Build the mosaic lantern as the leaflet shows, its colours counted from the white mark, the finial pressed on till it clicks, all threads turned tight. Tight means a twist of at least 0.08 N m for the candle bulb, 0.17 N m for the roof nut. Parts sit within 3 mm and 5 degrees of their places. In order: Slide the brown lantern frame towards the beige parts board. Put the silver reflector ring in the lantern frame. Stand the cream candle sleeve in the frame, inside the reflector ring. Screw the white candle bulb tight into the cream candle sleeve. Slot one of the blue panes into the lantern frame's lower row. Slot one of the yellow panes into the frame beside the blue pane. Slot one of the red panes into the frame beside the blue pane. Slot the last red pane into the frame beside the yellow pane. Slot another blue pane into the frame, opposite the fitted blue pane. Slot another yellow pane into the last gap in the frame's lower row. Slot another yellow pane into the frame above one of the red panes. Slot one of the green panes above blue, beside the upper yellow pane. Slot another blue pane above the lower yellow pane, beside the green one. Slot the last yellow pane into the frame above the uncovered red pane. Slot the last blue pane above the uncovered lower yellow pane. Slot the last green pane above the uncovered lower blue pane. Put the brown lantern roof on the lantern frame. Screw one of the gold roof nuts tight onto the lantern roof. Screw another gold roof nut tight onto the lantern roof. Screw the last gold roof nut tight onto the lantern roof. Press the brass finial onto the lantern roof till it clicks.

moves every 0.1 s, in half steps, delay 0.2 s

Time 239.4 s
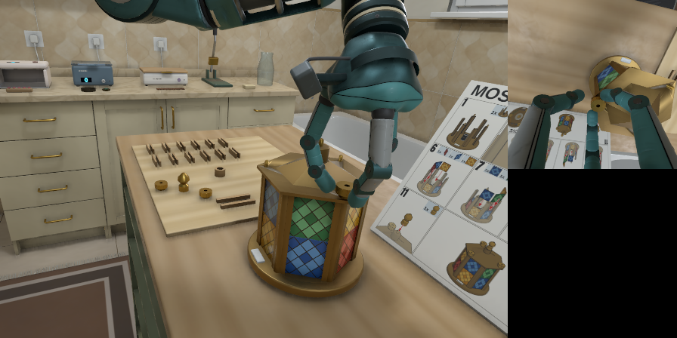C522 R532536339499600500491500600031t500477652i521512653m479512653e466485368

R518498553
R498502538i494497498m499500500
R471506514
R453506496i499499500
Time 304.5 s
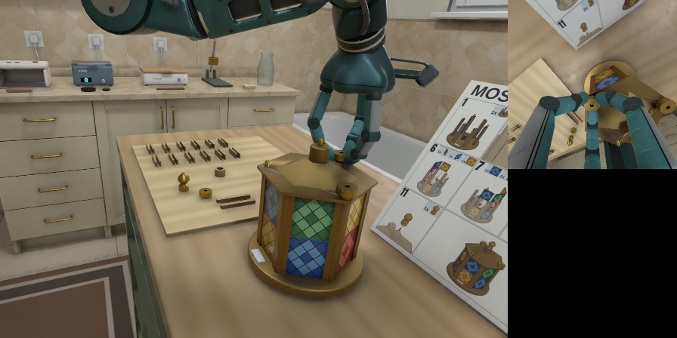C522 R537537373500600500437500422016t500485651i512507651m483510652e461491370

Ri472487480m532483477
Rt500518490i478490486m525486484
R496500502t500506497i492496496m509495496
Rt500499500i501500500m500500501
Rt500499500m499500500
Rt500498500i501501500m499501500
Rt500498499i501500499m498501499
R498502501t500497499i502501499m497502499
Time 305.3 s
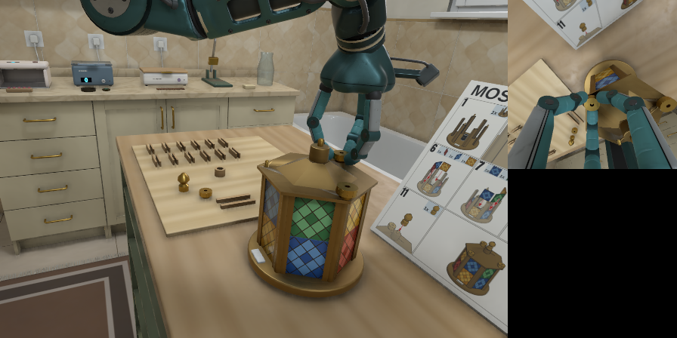C522 R537537373500600500437500423021t500482652i515509652m481511653e461491370

Rt500497500i502501499m498501500
Rt500498500m500500501
Rm501499500
Rt500499500i502501500
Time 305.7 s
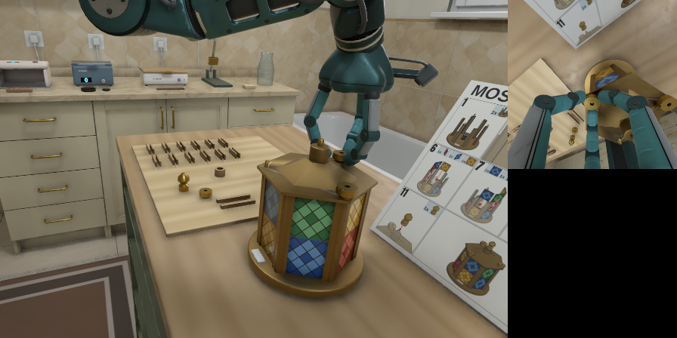C522 R536537373500600500437500423027t500479651i518510651m479512652e461491370

R500500500t500498501i503501501m500500499
Rm499500500
Rt500498501i502501501
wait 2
R498472501t500495500i505503500m496503500
R493446505
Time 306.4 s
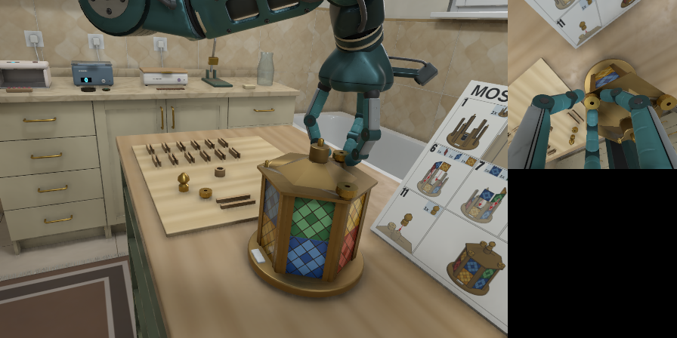C522 R536536373500600500437500423031t500476652i520512652m479512652e461491370

R466450518500496500500
R434478534500492500500
R407512547499488503500
R393534555499486503500
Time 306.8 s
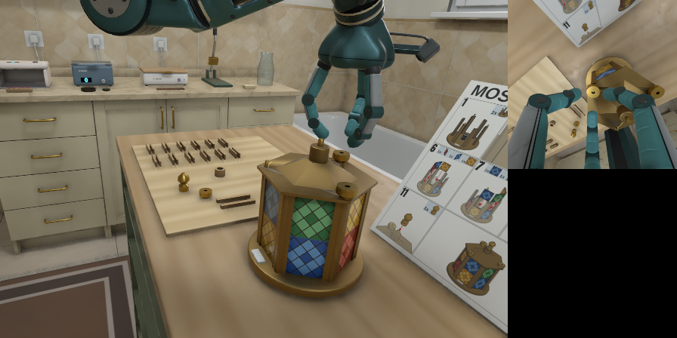C522 R532528376501600500438501422040t500472652i525514652m476514652e457494372

R387552557501486502500
R387558555501486502500
R390564554501486502500
R394570552501486502500
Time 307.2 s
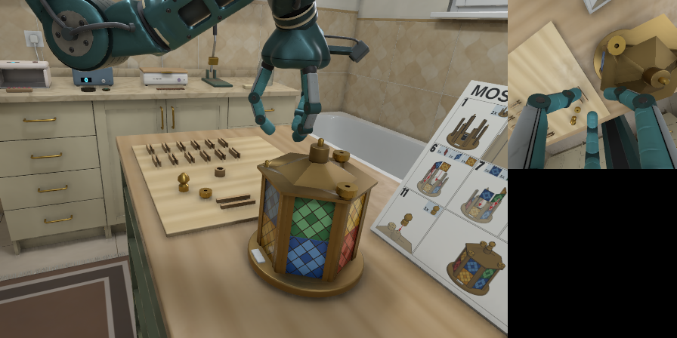C522 R510534387501600500445500416041t500471652i525514652m475514652e438507377

R401578549501488502500
R410582544501490502500
R433580532500492500500
R460574519500494500500
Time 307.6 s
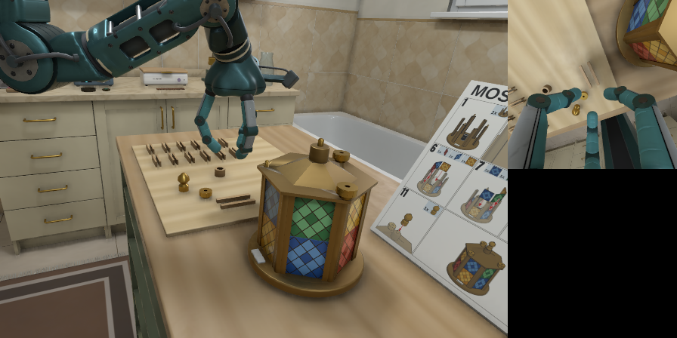C522 R489549397500600500453500412041t500471652i525514652m475514652e416514380

R484556509
R496536502
R502516499
hold
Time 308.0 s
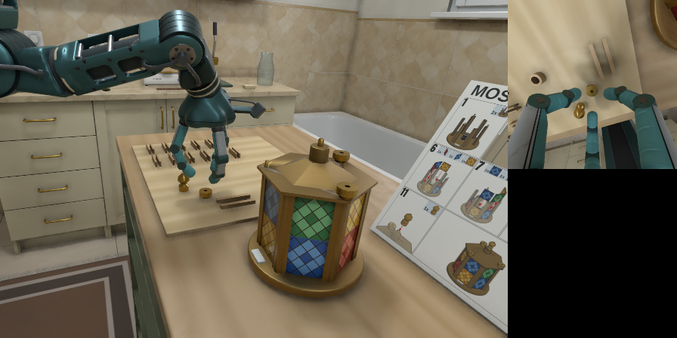C522 R482562401500600500456500410041t500471652i525514652m475514652e409515380

R500502500
hold
hold
R499522503
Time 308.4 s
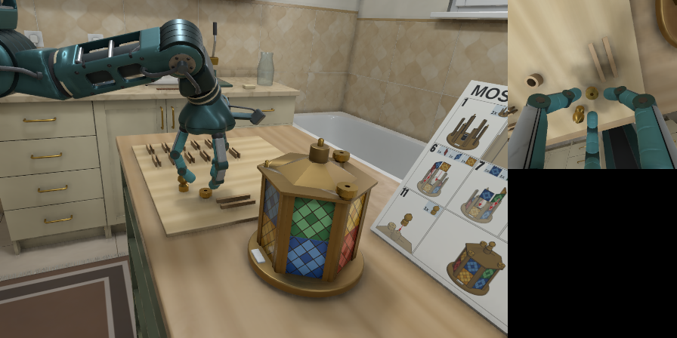C522 R482563401500600500456500410041t500471652i525514652m475514652e409515380

R499540503
R497542503
R498530501
R500518500
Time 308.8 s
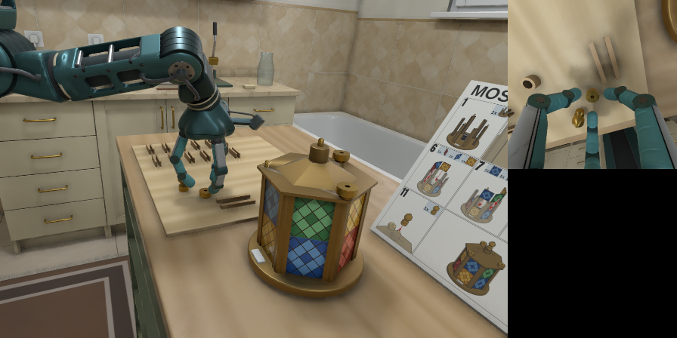C522 R481568401500600500456500410041t500471652i525514652m475514652e408515380

hold
hold
R500502500
hold
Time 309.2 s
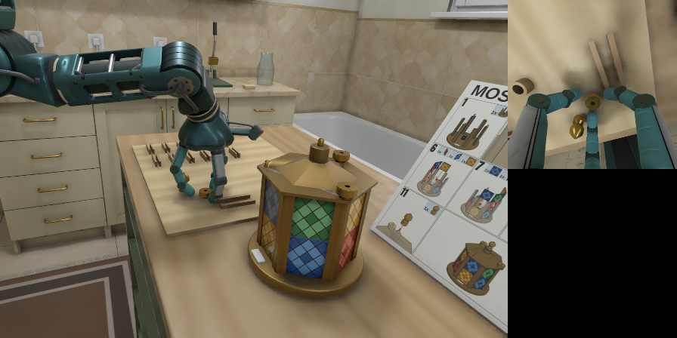C522 R481570401500600500456500410041t500471652i525514652m475514652e408515380

hold
Rt500505500i497498500m503498500
hold
Rt500505500
Rt500505500i497498500m503498500
Rt500505500i497498500m503498500
Rt500505500i497498500m503498500
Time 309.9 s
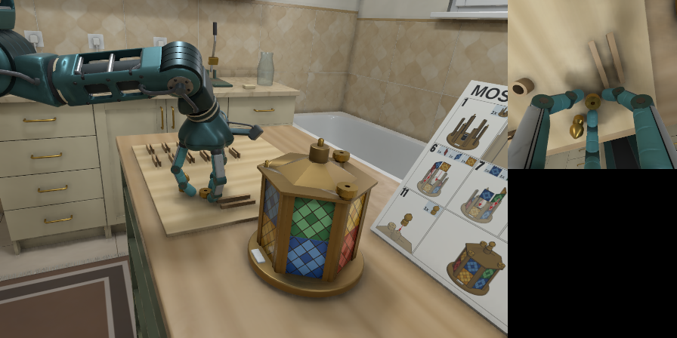C522 R481570401500600500456500410033t500477652i522513652m478513652e408515380

Rt500505500i497498500m503498500
Rt500505500i497498500m503498500
Rt500505500i497498500m503498500
Rt500503500i496498500m503498500
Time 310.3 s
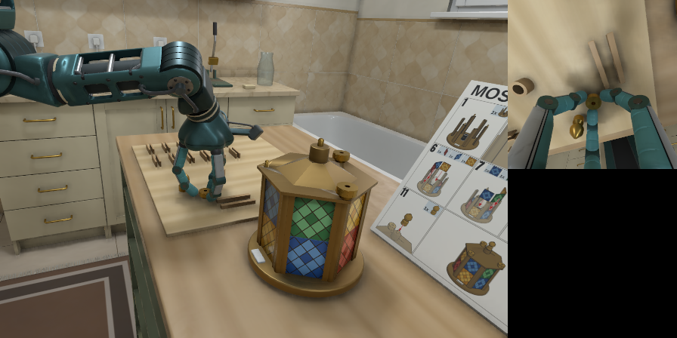C522 R481570401500600500456500410024t500483652i519511652m481511652e408515380

Ri499499500m501500500
Rt500507496i492495496m508495496
Rt500513493i484491491m515491491
Rt500516491i480488488m520489488
R502488499
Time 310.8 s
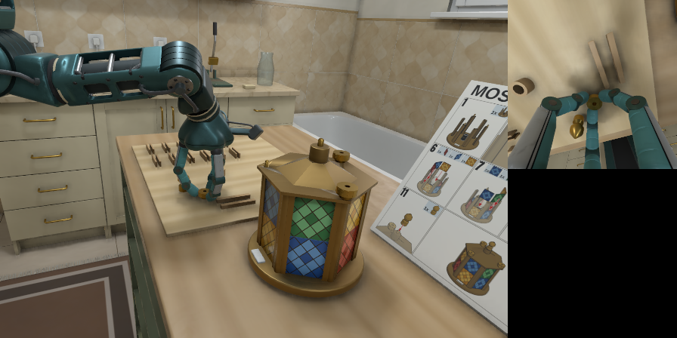C522 R481570401500600500456500410019t500486652i517510652m483510652e408515380

R503458497m518490490
R514428481500504500500
R529408460500508500500
R543400441500512500500
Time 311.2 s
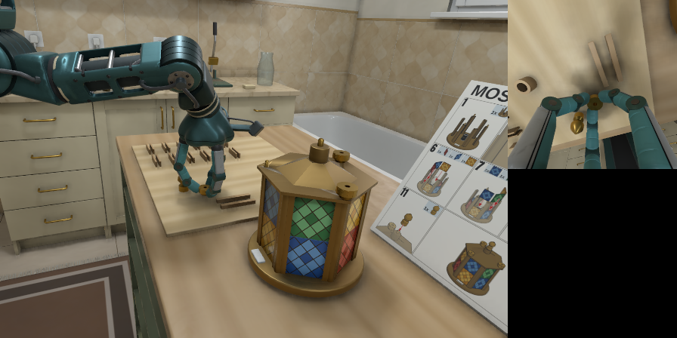C522 R482564400500600500456500410017t500487652i517510652m485509651e409515380

R551402429501514502500
R556408421501516502500
R560412419498516501500
R559414417498516501500
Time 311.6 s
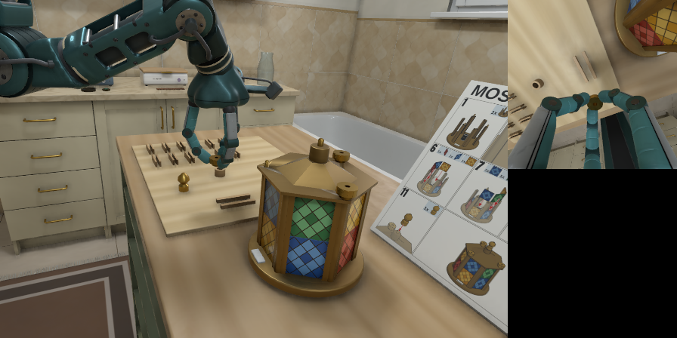C522 R490544388500600501449501414017t500487652i517510652m485509651e422513377

R557420418498516501500
R553440424500514500500
R547468435500512500500
R533498454498510501500
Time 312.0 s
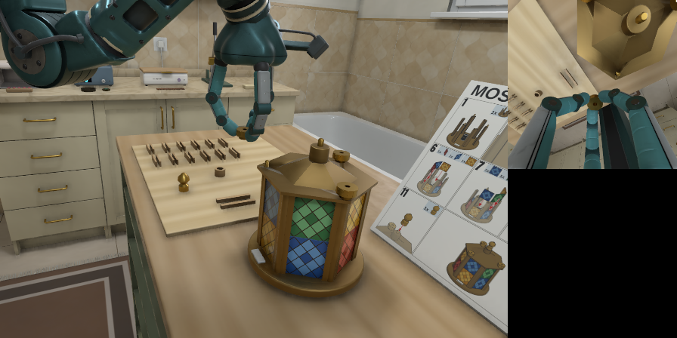C522 R502527371500600500439500421017t500487652i517510652m485509651e439506369

R517520478t500514493i480488488m518491491
R505526496m518491491
R499520503m518491491
R499510503m518491490
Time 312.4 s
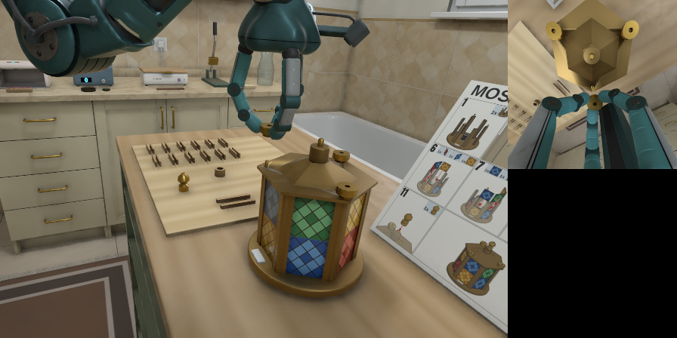C522 R508527363499600500435500424017t500487652i517510652m485509651e442504367

Rm518491490
Rm518491490
Rm518491490
Rm518491490
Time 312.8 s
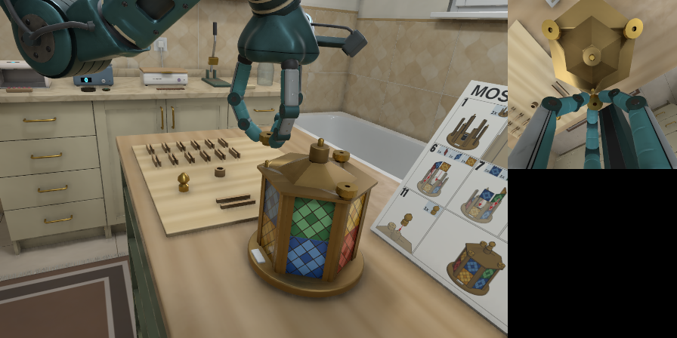C522 R508528363500600500435500424017t500487652i517510652m485509652e442504367

Rm518491490
Rm518491490
Rm518492490
Rm518492490
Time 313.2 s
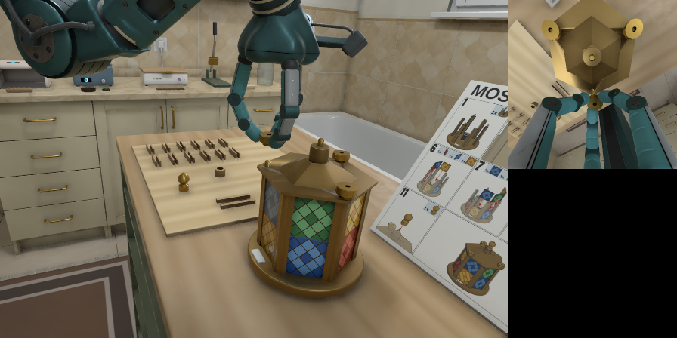C522 R508528363500600500435500424017t500487652i517510652m485509652e442504367

Ri479488487m518492490
Rm518492490
Rm518492490
Rm518492490
R501508502m518492490
R500520504497500499500m518492490
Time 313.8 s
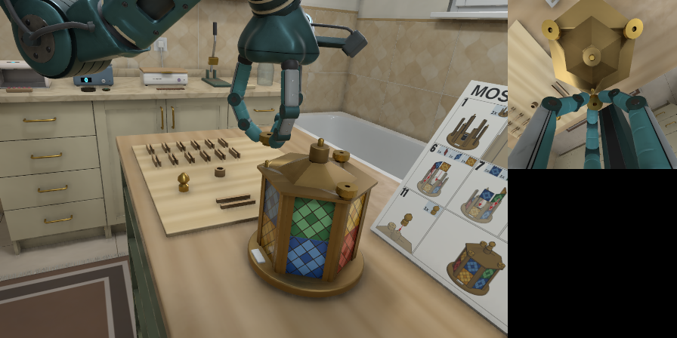C522 R508528363500600500435500424017t500487652i517510652m485509652e442504367

R500528506m518492490
R500526504497498499500m519492490
R500518500m519492490
R500516500t501513493m519492490
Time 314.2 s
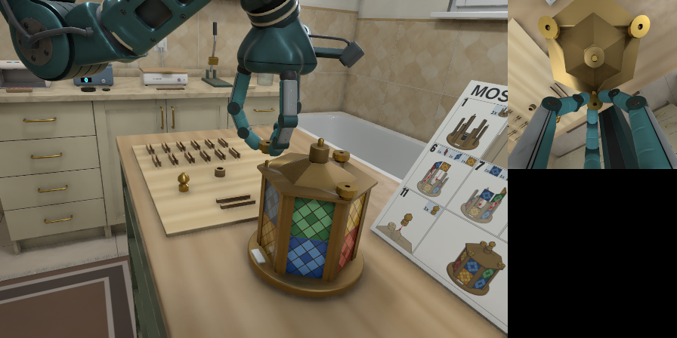C522 R508532364500600498435499424017t500487652i517510652m485509652e440506368

R499514498m519492490
R500512500m519492489
R500510500m519492489
R500510500m519492489
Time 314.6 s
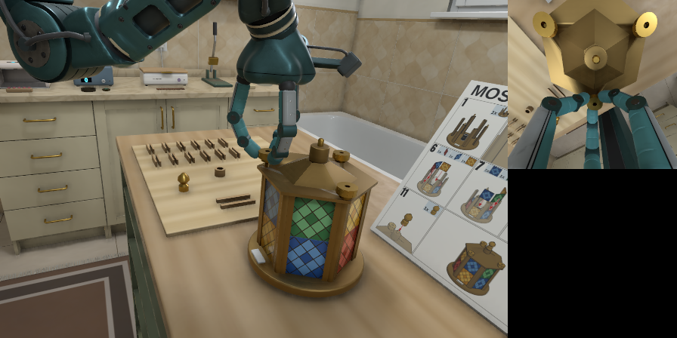C522 R508535364501600498435499424017t500487652i517510652m485509652e439506369

R500508500i480488488m518492490
R500506500m518493490
Rm518493490
Rt501513493m518493490
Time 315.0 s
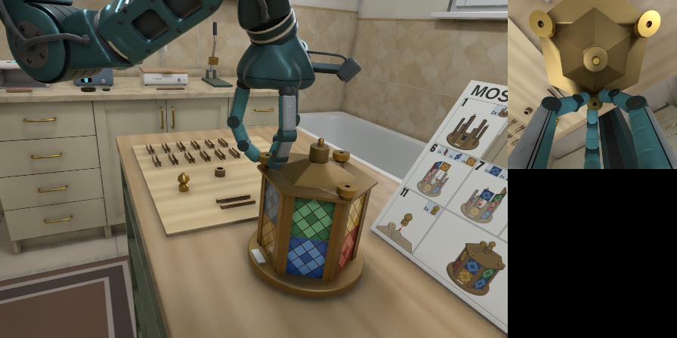C522 R508536364501600498435499424017t500487652i517510652m485509651e438506369

Rt501513493m518493490
R500504500500518500500t501513493m518493490
R500504500500546500500t501513493m518493490
R502504499500568500500t501513493m518493490
R502504499500576500500t501513493i480488487m518493490
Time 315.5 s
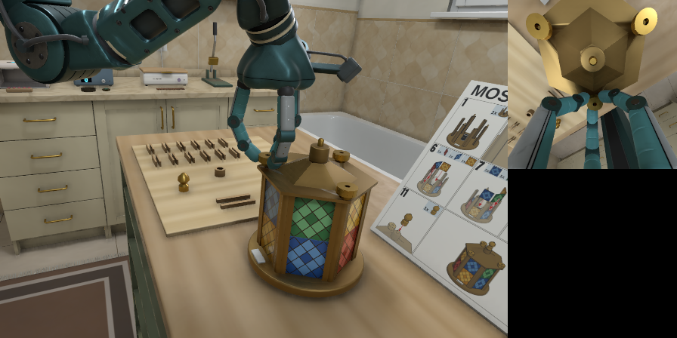C522 R508536364501600498425499434017t500486652i517510652m485509651e437507370

R499504498500578500500t501513493m518493490
R499504498500578500500t501513493m518493490
R499504498500560500500t501514493i480488488m518493490
R500504500500532500500t501514493i480488488m518493490
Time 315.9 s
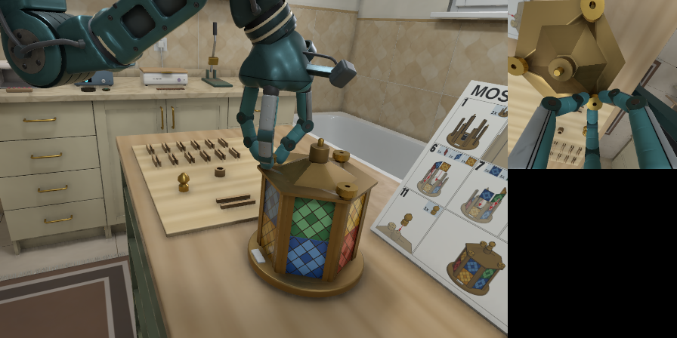C522 R509536363499600498402499482017t500486652i517510651m485509651e434509373

Rt501513493i480488488m518493490
Ri480488488m518493491
Rt501514494i480488488m518493491
Rt500507497i490493495m510496496
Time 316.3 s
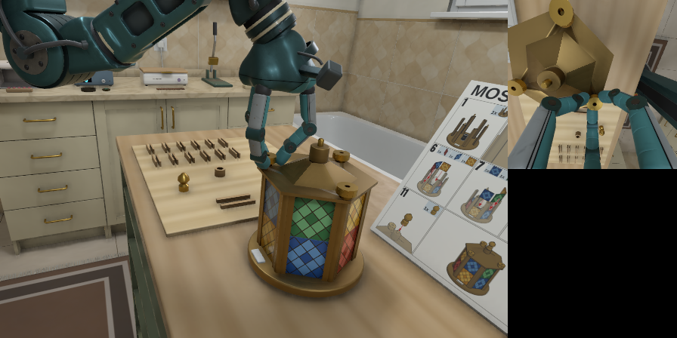C522 R509536363499600499400499496017t500486652i517510651m485509651e433509374

R498502501500498500500t500499500i499500500m501500500
R498502501500496500500i501500500m499500500
R498500501t500499500i501501500m499501500
R500500500500482500500t500499499i501501499m498501499
R497502499502452499500t500498499i502501499m498501499
R497504497502430499500t500497500i502501500m497502500
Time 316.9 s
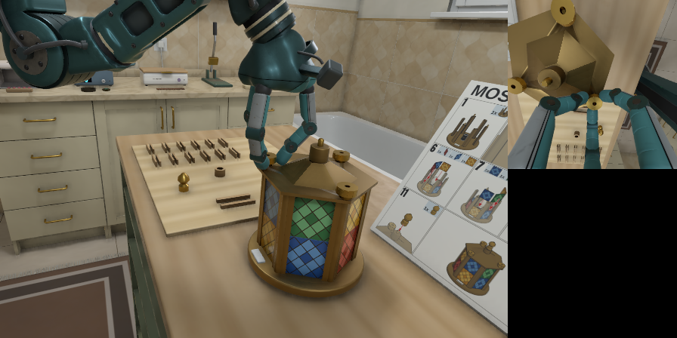C522 R508536364499600499400499493022t500484652i519511652m483510652e433509374

R498506496502424499500t500497500i502501500m499501500
R500502485502440499500i500500501m501500500
R503494464502468499500i498499500
R509490470
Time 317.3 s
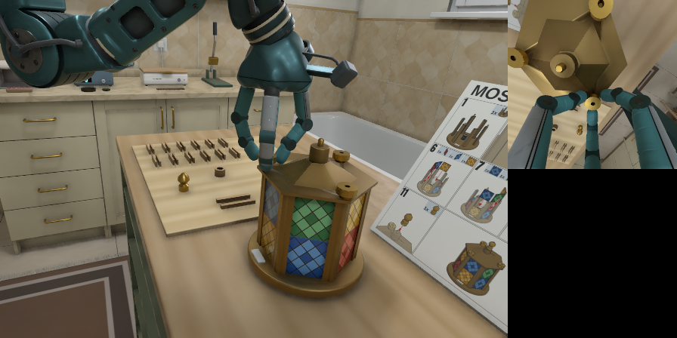C522 R508536363500600499414499449027t500480652i521512652m481511651e436508370

R516494502
R520500533t500501500
R524502548
R511502543m507496498
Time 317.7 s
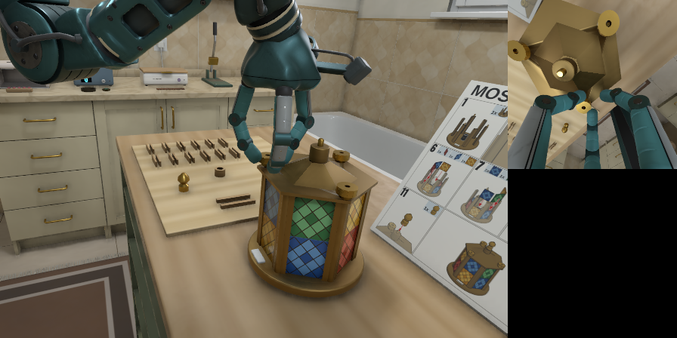C522 R509535360500600500419499442029t500480652i519511652m478513653e438506368

R486502525m509495497
R460504503t500498500m503498499
R446504494m499500500
R453506485
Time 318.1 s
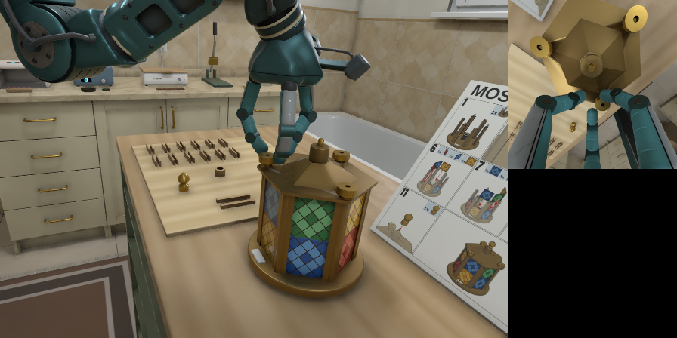C522 R510534367501600499419500442026t500480652i522513653m483510651e436507371

R486504476i493496498m498501501
R519502466i498499500
R535504458
R536506468
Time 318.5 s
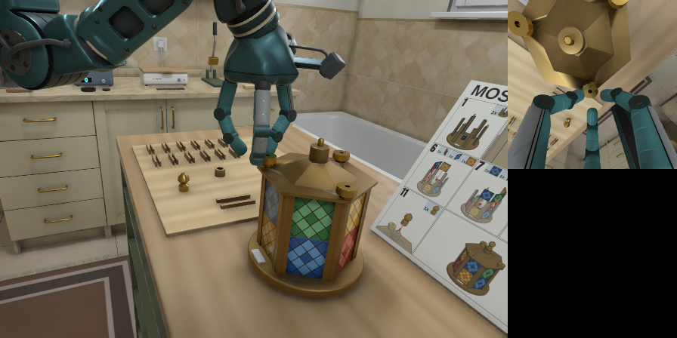C522 R504534363501600500419501441029t500475653i519511652m482511651e434508369

R527506498t500506498
R522502532t500502500
R521500552
R511502547t500499501m506496498
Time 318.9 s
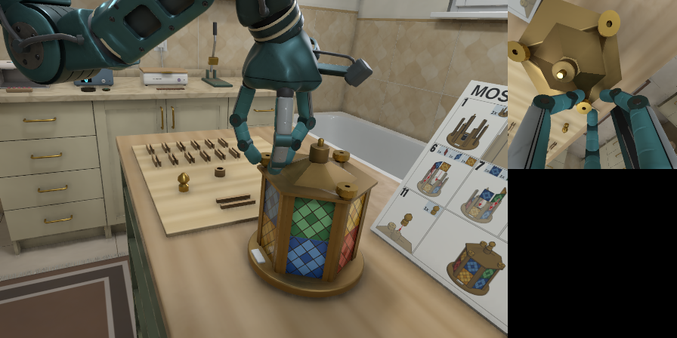C522 R510535359499600500419499442030t500479652i519511652m477513653e439506368

R487504527t500499500m508496497
R462504503m502499499
R445504492i498499499
R453504485i495497498m499501501
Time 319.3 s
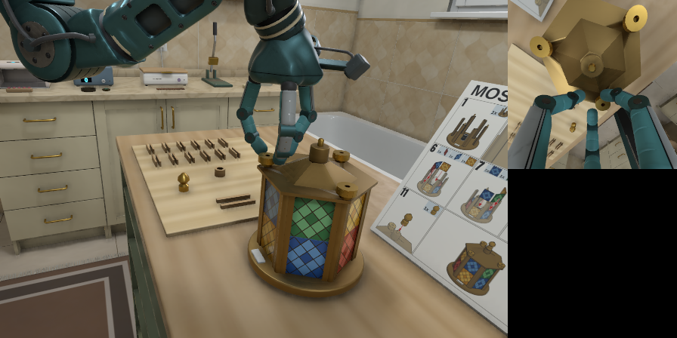C522 R510534367501600499419500442030t500478652i523513653m482510651e436507371

R484502476i493496497
R517502467i498499499
R536506457
R538506467
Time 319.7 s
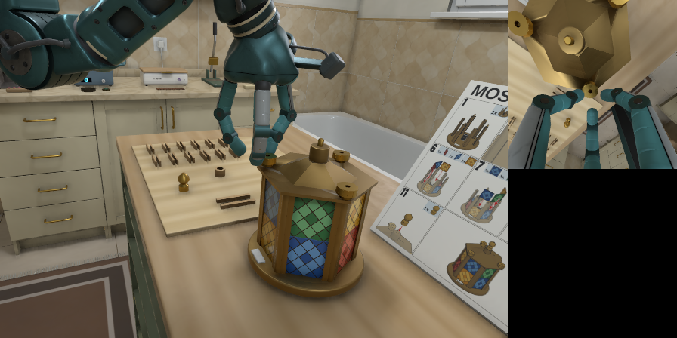C522 R503534363501600500419501441030t500474653i519511652m481511652e434508369

R529506497t500505498
R521500530
R521500552t500499500
R510502550t500499501m506496498
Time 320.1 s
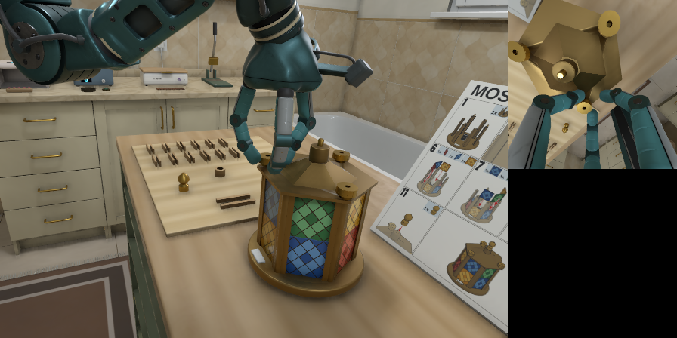C522 R510535359499600500419499442031t500479652i519511652m476514654e439506368

R487504527t500499501m507496497
R462506503i501500501m502499499
R445506492
R451506486m499501501
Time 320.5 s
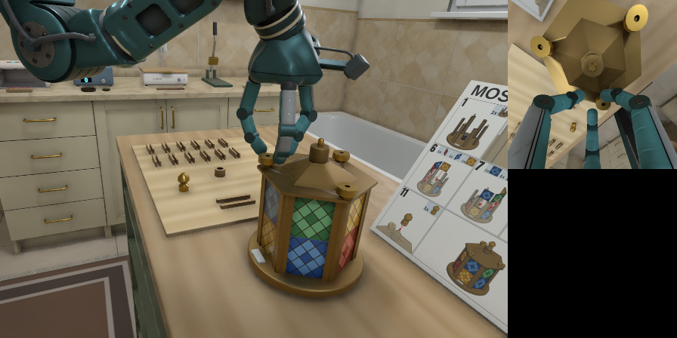C522 R510534367501600499419500442030t500477652i522513652m481511652e436507371

R484502476i494496499
R519502466i498499499
R536504457
R538506465
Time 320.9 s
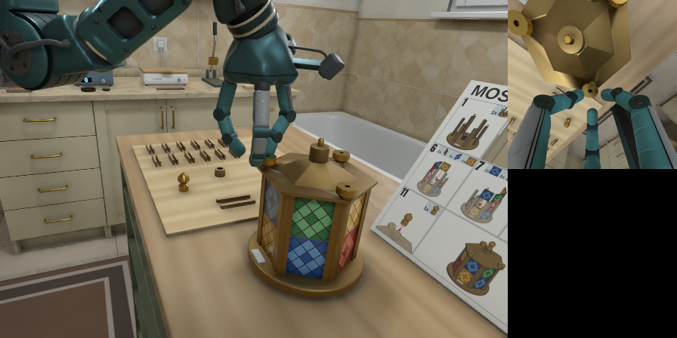C522 R503534364501600500419501441031t500474653i520512653m480511652e434508369

R529504497t500505498
R521500530
R521500552t500499500
R510502550m506496497
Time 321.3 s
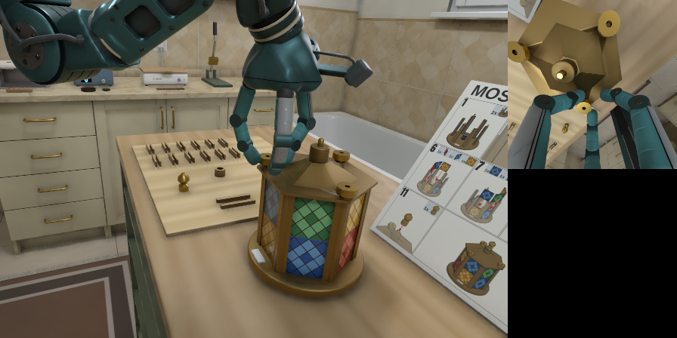C522 R510535359499600500419499442031t500479652i520511652m476514654e439506368

R487504527t500499501m507496497
R462506503t500499501m502499499
R445506492
R453504485i495497499m499501501
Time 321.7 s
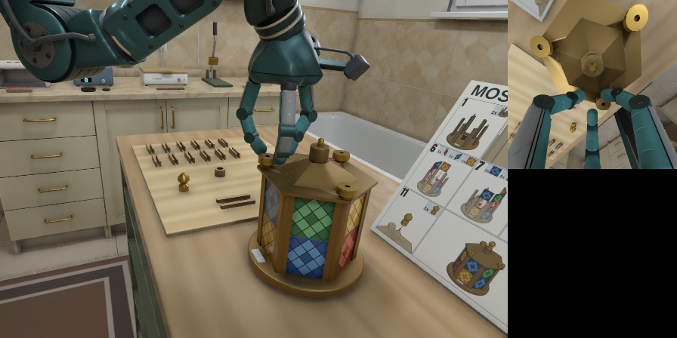C522 R510534367501600499419500442031t500477652i523513653m481511652e436508371

R486502476
R519502466
R535506458t500502499i499500500
R536506468i501500500
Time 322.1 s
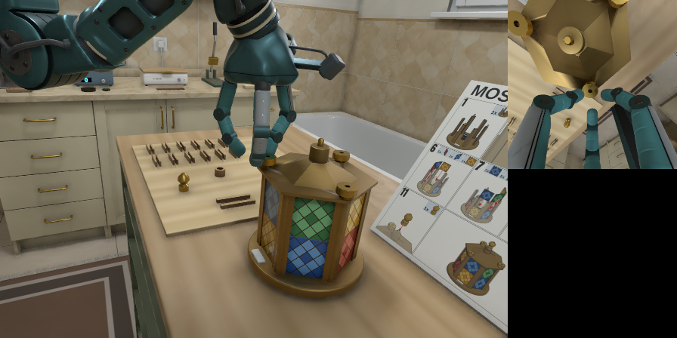C522 R504535363501600500419501441031t500474654i520511652m480512652e434508369

R529504497t500505498
R521500530
R521500550
R508502546t500498501m506496498
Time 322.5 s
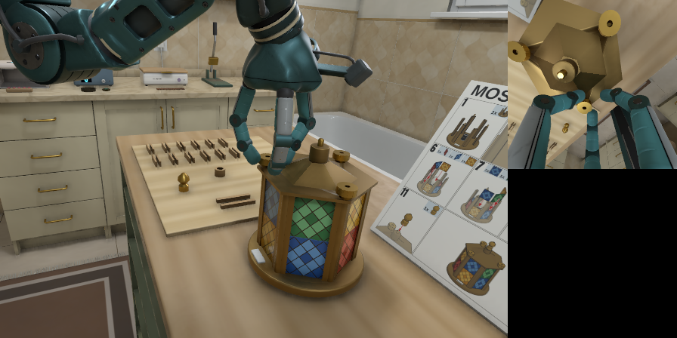C522 R510535359499600500419500442032t500479651i520512652m475514654e439506368

R486504525m507496497
R462506503m502499499
R447504492
R455504486i495497499m499501501
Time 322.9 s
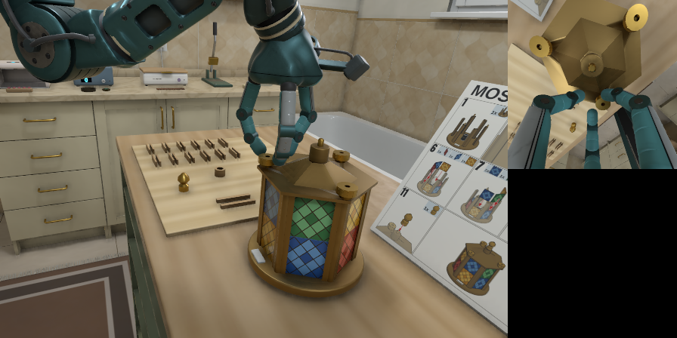C522 R510535367501600499419500442032t500477652i524514653m481511652e436508371

R486502476i493496498
R519502466i498499499
R536504455
R531508470
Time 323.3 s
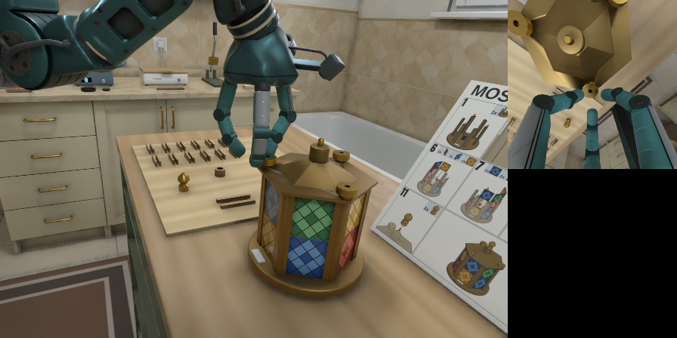C522 R503535364501600500419501441032t500474653i520511652m480512653e434508369

R511508506t500505499i501500501
R496504532
Rt500499500
Rt500499500
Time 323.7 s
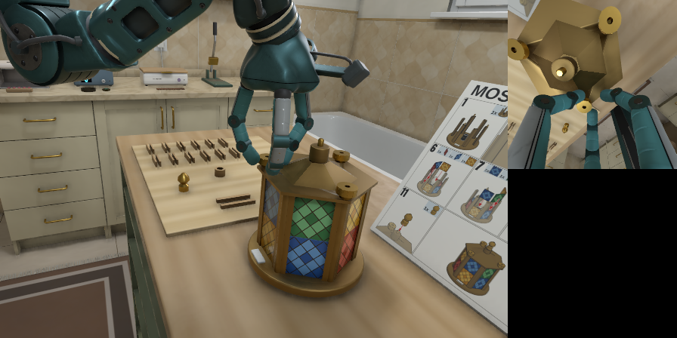C522 R508536361500600500419500442030t500478652i520512652m479512653e436507369

R503504503
R504504498
R502502484
R503498464
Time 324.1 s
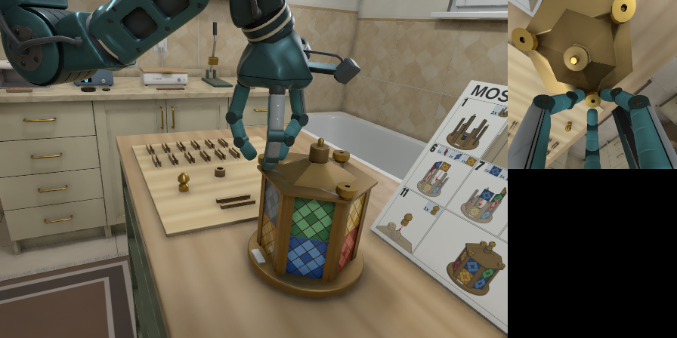C522 R508536363500600500419500442030t500477652i520512653m480512653e436508370

R508498473
R515500505
R520502533
R523502547
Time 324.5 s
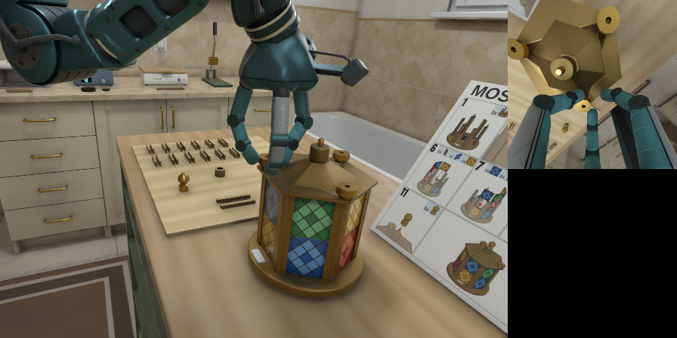C522 R509535359500600500419500442030t500477652i520512653m479512653e438506368

R510502541
R483502522m506497498
R458504502m502499499
R446504494i499499499
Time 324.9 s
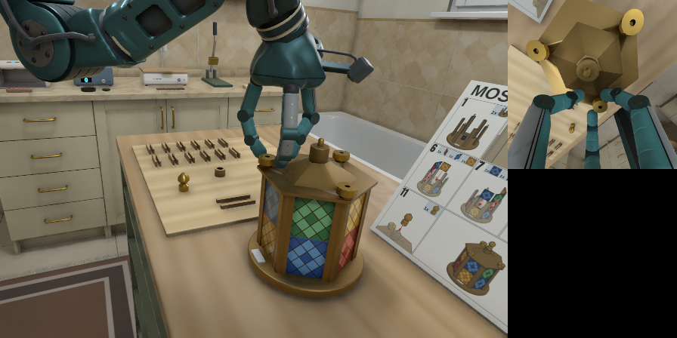C522 R511535366500600500419500442031t500477652i520512653m479512653e438507371

R458504487i495497498
R489502474i494497497
R518502465i498499499m499500500
R534504456
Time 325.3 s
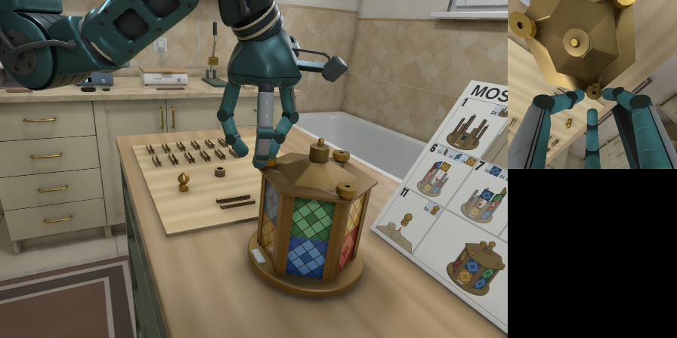C522 R503535364501600500419500442030t500476653i521512653m480511652e433509370

R535506468
R528504499t500506498i501500501
R522502532
R521500552
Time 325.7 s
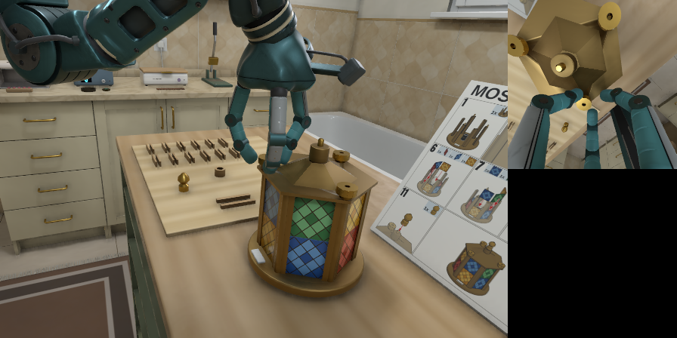C522 R509535359500600500419500442030t500478652i520511652m479512652e438506368

R511502547t500498501m505497499
R486504525t500498501
R460506503
R445504492m501500500
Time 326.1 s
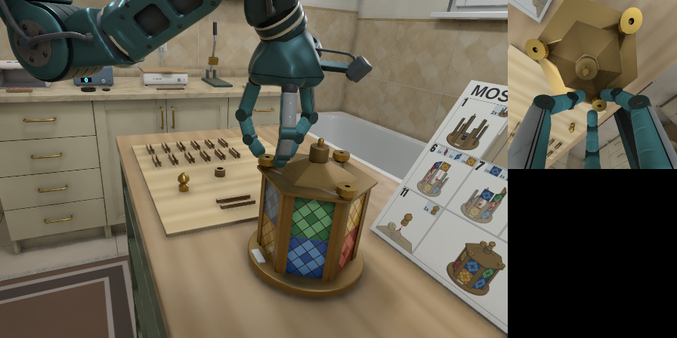C522 R511535366500600499419500442030t500478652i521512653m479512653e438507371

R457502485i494497498
R488500475i493496497m499500500
R519502466i498499499
R536506457
